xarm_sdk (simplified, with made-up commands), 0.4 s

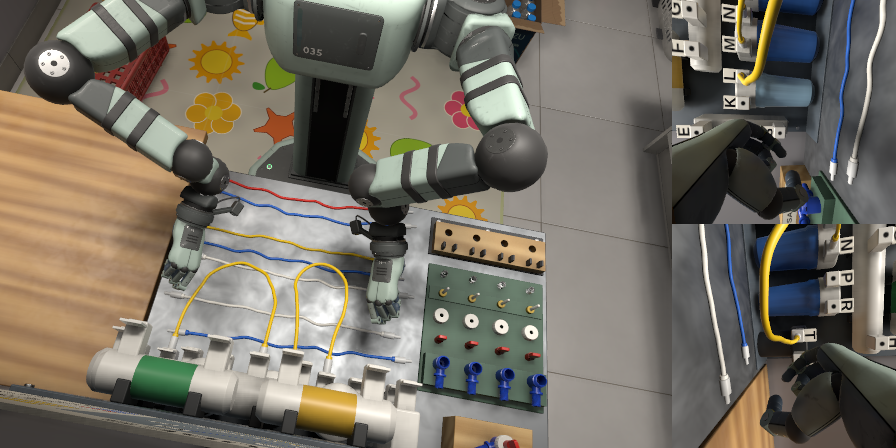R 530 -217 80, 40 -47 -79, 91 32 27, 11, tips 14 23 90, 14 56 91, 5 36 62, -8 33 55. L 531 187 100, 37 49 -79, -92 30 -25, 11, tips 15 -23 90, 15 -56 91, 5 -37 62, -8 -34 55. Base. Camera 755 37 956, -41 3 -91, -16 98 10
right.set_servo_cartesian([530.4, -216.8, 79.8, 161.0, 33.5, 98.4])
right.set_gripper_position(112)
right.move_thumb(14.3, 22.9, 90.4)
right.move_index(14.4, 56.0, 91.3)
right.move_middle(5.0, 36.2, 62.3)
right.move_ring(-8.1, 33.4, 55.1)
left.set_servo_cartesian([530.6, 187.3, 100.3, -162.5, 34.1, -98.1])
left.set_gripper_position(113)
left.move_thumb(14.8, -23.0, 90.0)
left.move_index(14.9, -56.0, 91.1)
left.move_middle(5.0, -36.6, 62.0)
left.move_ring(-8.2, -33.8, 55.4)
base.move(0.0, 0.0, 0.0)

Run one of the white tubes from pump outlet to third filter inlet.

right.set_servo_cartesian([531.6, -218.7, 50.7, 158.9, 32.7, 84.7])
right.set_gripper_position(114)
right.move_index(13.9, 55.7, 91.2)
right.move_middle(4.7, 36.5, 62.5)
right.move_ring(-8.1, 33.4, 55.2)
left.set_servo_cartesian([529.8, 205.1, 57.7, -160.7, 34.0, -84.1])
left.set_gripper_position(115)
left.move_thumb(14.8, -22.9, 90.0)
left.move_index(14.6, -55.8, 91.1)
left.move_middle(5.0, -36.7, 62.1)
left.move_ring(-8.2, -34.1, 54.9)
base.move(-0.1, -0.1, 0.0)
